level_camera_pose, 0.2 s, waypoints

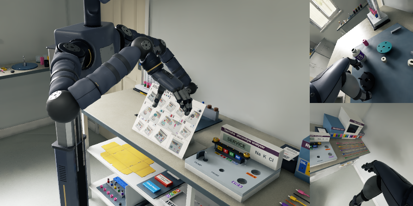R 70 435 1007, 0 100 0, 94 0 -34, 96, tips 15 -12 123, 21 106 124, 4 106 125, -13 107 122, -28 104 102. L 155 851 1880, 0 100 0, 83 0 -56, 78, tips 15 0 124, 24 -93 125, 6 -93 125, -10 -40 66, -22 -39 60. Base. Camera 894, 1 39 92, 100 -3 0
R517609502500600500594500466096t500500500i500500500m500500500r500500500l500500500 L539713720500600500583500444078t500500500i500500500m500500500r500500500l500500500 B500500500

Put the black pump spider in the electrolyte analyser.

L539716720500600499582500443071t500498500i500503500m500503500
